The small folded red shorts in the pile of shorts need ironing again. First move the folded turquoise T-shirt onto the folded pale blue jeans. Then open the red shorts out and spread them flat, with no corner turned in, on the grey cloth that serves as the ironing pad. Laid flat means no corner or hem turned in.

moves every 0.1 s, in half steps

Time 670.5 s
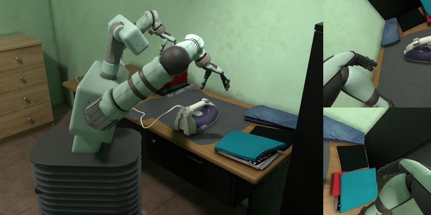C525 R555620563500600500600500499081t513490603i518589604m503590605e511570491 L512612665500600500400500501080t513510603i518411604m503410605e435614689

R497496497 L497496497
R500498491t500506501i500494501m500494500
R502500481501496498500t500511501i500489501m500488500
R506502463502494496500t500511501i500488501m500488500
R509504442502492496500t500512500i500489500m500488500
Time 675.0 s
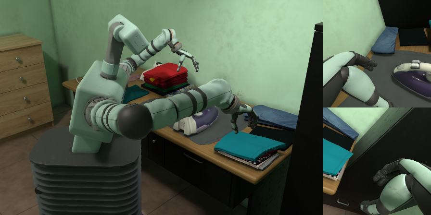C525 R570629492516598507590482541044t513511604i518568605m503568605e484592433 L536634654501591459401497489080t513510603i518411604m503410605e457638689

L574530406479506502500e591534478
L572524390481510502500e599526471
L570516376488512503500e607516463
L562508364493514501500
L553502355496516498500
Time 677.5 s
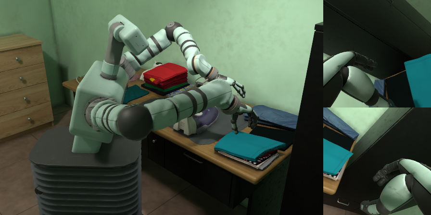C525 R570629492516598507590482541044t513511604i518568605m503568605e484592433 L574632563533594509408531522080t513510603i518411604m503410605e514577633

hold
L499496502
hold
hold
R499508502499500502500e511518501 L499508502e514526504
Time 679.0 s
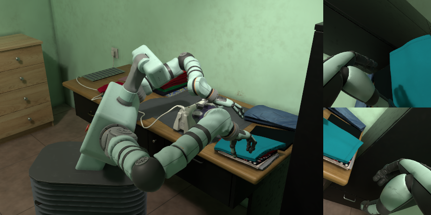C525 R571654492515599507590484540044t513511604i518568605m503568605e491628428 L575656563532594510407530523080t513510603i518411604m503410605e529615639

R490494502e512538499 L490494502e514528502
L493488501499500497500
hold
hold
hold
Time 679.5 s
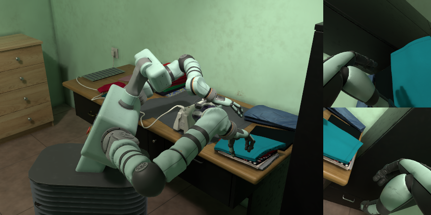C525 R570652492516598507590483540044t513511604i518568605m503568605e492633428 L574655563534594509408531523080t513510603i518411604m503410605e530618639

L499506502t500498501i500502501m500503500
L497508501t500492501i500508501m500508500
L497514503t500489501i500511501m500512500
L497520503t500488500i500512500m500512500
R497498501 L499524502t500488500i500511500m500512500
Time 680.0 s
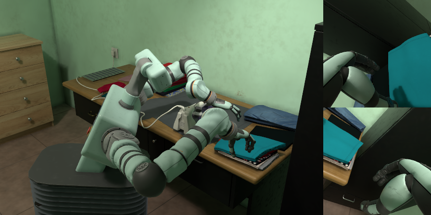C525 R570653492516598507590483540044t513511604i518568605m503568605e492633428 L574659563534594509408531523062t513498604i518424605m503423605e531620639

L499530502501502498500t500489500i500510500m500511500
L498532504t500488500i500508500m500505500
L497530503t500498500i500501500
L497530501498502499500t500495500i500503500m500502500
L497530501t501482497i500512498m500508499
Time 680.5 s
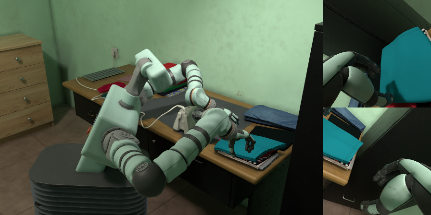C525 R570653492516598507590483540044t513511604i518568605m503568605e492633428 L574668563535593509408532524043t513488605i518432605m504431605e533625640

L497532503t500501500i500501500m500502500
L497530501t500504500
L497530501499502497500
L497528501
L498526504
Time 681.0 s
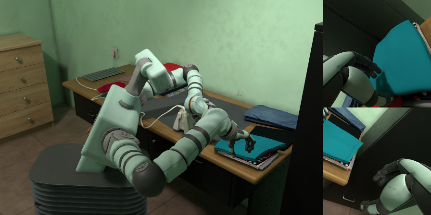C525 R570653492516599507590483540044t513511604i518568605m503568605e492633428 L574677563536593508409533525043t513488604i518433605m503432605e535631640

L498522504
L497516501
L497508501
L497504501
hold
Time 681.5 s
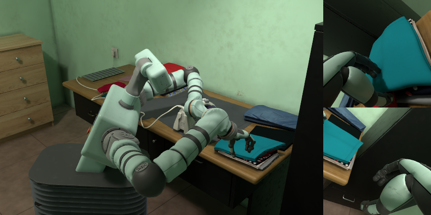C525 R570653492516599507590483540044t513511604i518568605m503568605e492633428 L573681563536593508409533525044t513488604i518432605m503432605e536633640

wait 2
Lt500497500i500503500m500503500
Lt500495500i500505500m500505500
Lt500495500
Lt500495500i500505500m500505500
Lt500496500i500505500m500505500
Lt500496500i500506500m500505500
Lt500496500m500506500
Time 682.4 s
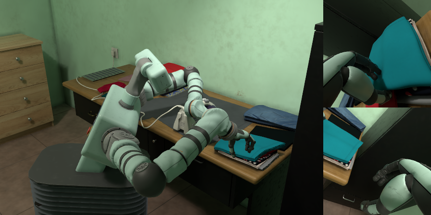C525 R570653492516599507590483540044t513511604i518568605m503568605e492633428 L574681563536593508409534525033t513482605i517436606m503438606e536633640

Lt500496500i500507500m500506500
Lt500496500i500507500m500506500
Lt500496500i500508499m500506499
Lt500495500i500509499m500507499
Lt500495500i500509499m500507499
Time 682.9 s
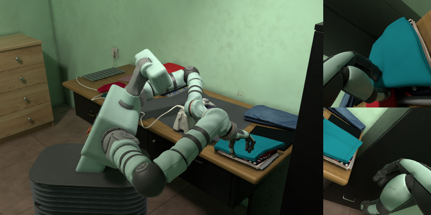C525 R570653492516599507590483540044t513511604i518568605m503568605e492633428 L574680563537593508409534525023t513479605i517441606m503444606e536633640

Lt500495499m500507499
Lt500494499i500507499m500507499
Li500508499m500507499
Lt500495500m500502499
Lt500495500i500502500
L497500503500500500500t500494500i500501499
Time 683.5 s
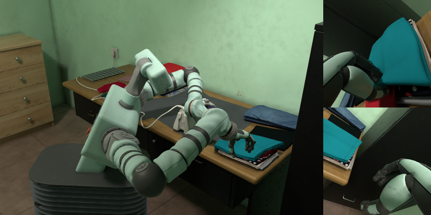C525 R570653492516599507590483540044t513511604i518568605m503568605e492633428 L574680563537593508409534525015t513475605i518447606m503447606e536633640

Lt500493499
Lt500492499
Lt500492499
hold
Lt501490497i500508498m501506498
Lt504474487i499519493m501512495
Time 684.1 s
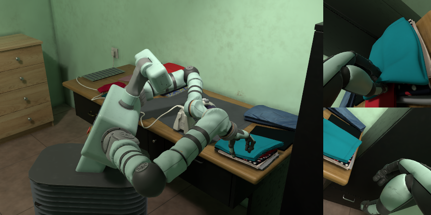C525 R570653492516599507590483540044t513511604i518568605m503568605e492633428 L573680563537593508409534525011t512469605i518446606m503445606e536633640

Lt507461476i499528487m501517492
Lt507461473i499528485m500518491
Lt507464474
hold
hold
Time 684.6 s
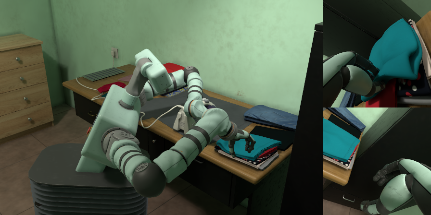C525 R570653492516599507590483540044t513511604i518568605m503568605e492633428 L574680563537593508409534525003t511464603i517449605m500447605e536633640

Lm504517492
hold
Li499528485
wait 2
L499492502502498501500
L502484501502496501500
L505470498502492501500
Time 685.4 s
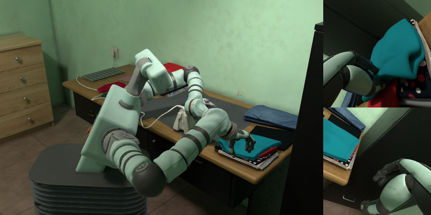C525 R570653492516599507590483540044t513511604i518568605m503568605e492633428 L574678563536593510409533524003t511463603i518449605m501447606e536632639

L508456497502488501500
L511444496503484499500
L513438495504482500500t508465475
L517432492504484500500
L521428492503486497500m503517492
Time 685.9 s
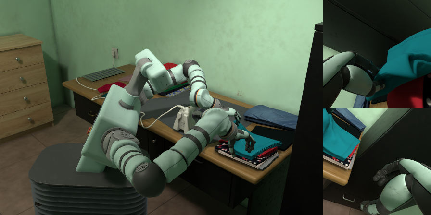C525 R570653492516599507590483540044t513511604i518568605m503568605e492633428 L579663561534592518406533511003t511463603i518449605m501447606e535623632

L527424488503488497500
L531420486503490497500
L534416483504494495500t507465475
L537414482505496494500
L534422483504498495500
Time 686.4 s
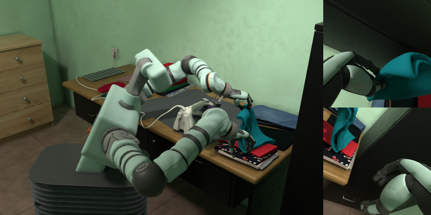C525 R570653492516599507590483540044t513511604i518568605m503568605e492633428 L588641557535590524407535506002t512463603i518449605m499449605e533614622

L529434485504498495500
L520452489
L511468494
L504482500
hold
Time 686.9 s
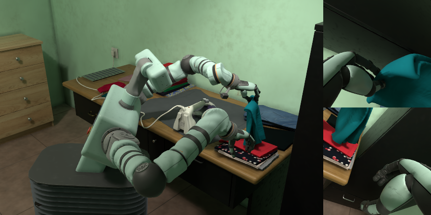C525 R570653492516599507590483540044t513511604i518568605m503568605e492633428 L593632554536590526407536506001t512463603i518449605m499449605e533612616

hold
hold
hold
hold
L496496505
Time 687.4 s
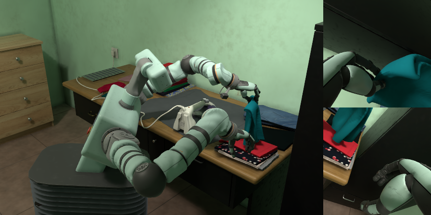C525 R570653492516599507590483540044t513511604i518568605m503568605e492633428 L593632554537589525407537506001t512463603i518449605m500449605e533612616

L496494505
hold
hold
hold
hold
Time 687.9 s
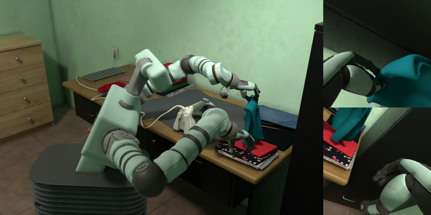C525 R570653492516599507590483540044t513511604i518568605m503568605e492633428 L593632555537589525407537506001t512463603i518449605m499449605e533612616

hold
hold
hold
hold
hold
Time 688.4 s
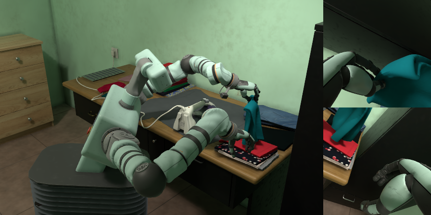C525 R570653492516599507590483540044t513511604i518568605m503568605e492633428 L593632555537589525407537506001t512463603i518449605m500449605e533612616

hold
hold
hold
hold
hold
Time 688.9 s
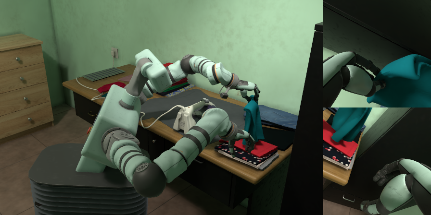C525 R570653492516599507590483540044t513511604i518568605m503568605e492633428 L593632555537589525407537506001t512463603i518449605m500449605e533612616

hold
hold
hold
hold
hold
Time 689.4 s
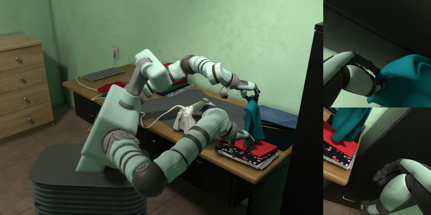C525 R570653492516599507590483540044t513511604i518568605m503568605e492633428 L593632555537589525407537506001t512463603i518449605m500449605e533612616

hold
hold
hold
hold
hold
hold
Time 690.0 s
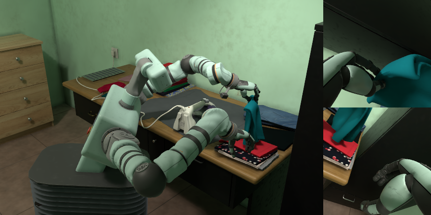C525 R570653492516599507590483540044t513511604i518568605m503568605e492633428 L593632555537589525407537506001t512463603i518449605m500449605e533612616

hold
hold
L506492507503500497500
L515484516504502495500
L530476525507504494500
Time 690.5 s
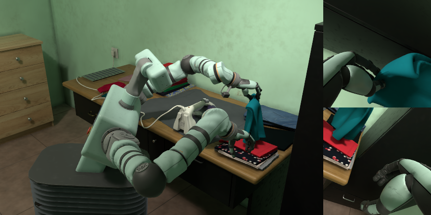C525 R570653492516599507590483540044t513511604i518568605m503568605e492633428 L596630556539588527408538508001t512463603i518448605m499449605e533612617

L546468534510504492500e504508506
L557464544514504489500e503508508
L564462552517506488500t507465475
L568472558517506488500
L568480562515506487500m505516492
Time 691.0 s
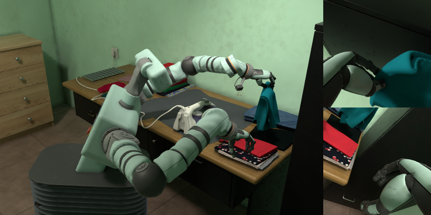C525 R570653492516599507590483540044t513511604i518568605m503568605e492633428 L614622570548579537412545518001t513463603i518448605m500449606e534614619

L566492568515506487500
L565502569512504488500
L566506572512504488500
L566508572512504488500e507522514
L564508571512504488500
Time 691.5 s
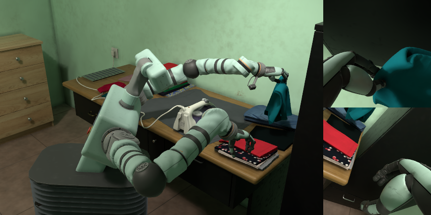C525 R570653492516599507590483540044t513511604i518568605m503568605e492633428 L634623589557569544418551527001t514462603i518449605m508448606e536620625

L564508571512504488500
L561512570511504490500
L553518566512504492500
L540526558512504499500
L523536550508502506500
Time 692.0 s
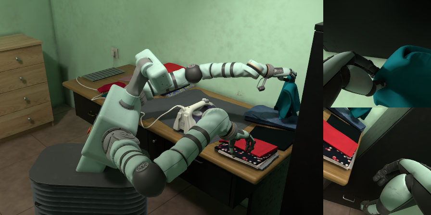C525 R570653492516599507590483540044t513511604i518568605m503568605e492633428 L649629606562561549421551535001t515462603i518449605m508448606e538626626

L503542547506500511500
L484542545502500514500
L472540547496498514500e491508544
L464540550492496512500e487508551
L461540551491496509500e483510556
